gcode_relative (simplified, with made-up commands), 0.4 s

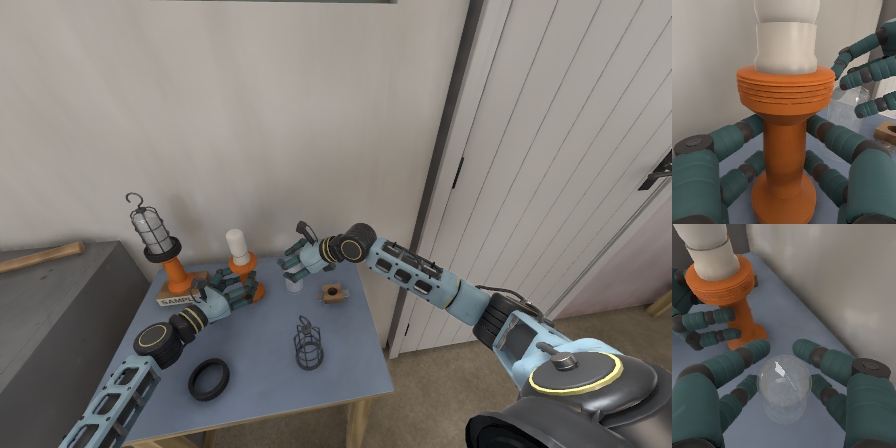R 595 -156 98, 62 53 -57, 65 -76 0, 17, tips 18 -19 129, 19 15 127, -19 29 131, -19 -29 131. L 621 -45 72, 51 -86 -8, -86 -51 0, 26, tips 19 22 131, 19 -20 130, -19 -21 130, -19 22 131. Base. Camera 130 -42 581, 69 -38 -61, -48 -88 0

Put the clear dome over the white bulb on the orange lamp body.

T1 G91 G1 X0.5 Y0.8 Z20.5 A0.0 B0.0 C0.0 S32.9
T1 M100 (thumb) 0.0 -6.3 2.1
T1 M100 (index) 0.0 9.7 3.9
T1 M100 (middle) 0.0 9.5 3.7
T1 M100 (ring) 0.0 -9.0 3.6
T2 G91 G1 X0.0 Y0.0 Z0.0 A0.0 B0.0 C0.0 S10.7
